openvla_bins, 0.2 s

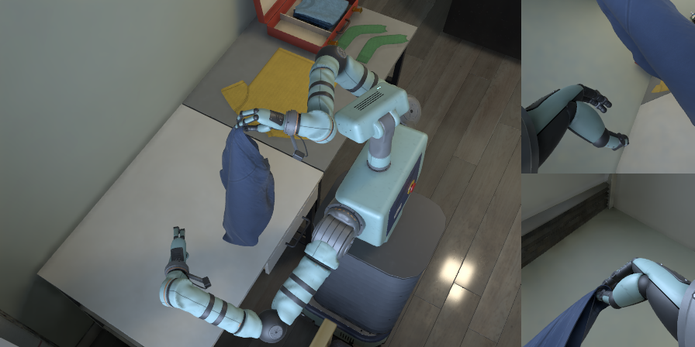R -52 -122 1374, -85 18 50, -52 -49 -70, 0, tips 15 33 104, 18 45 106, 4 40 102. L -227 203 1575, -4 -6 100, 15 99 7, 53, tips 13 -7 105, 18 -72 105, 3 -72 105. Base. Camera 1955, -6 -51 -86

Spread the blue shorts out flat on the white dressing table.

128 130 132 128 128 128 0 128 128 128 128 128 128 128 128 128 128 130 132 128 128 128 167 128 128 128 128 128 128 128 128 128 128 128 128
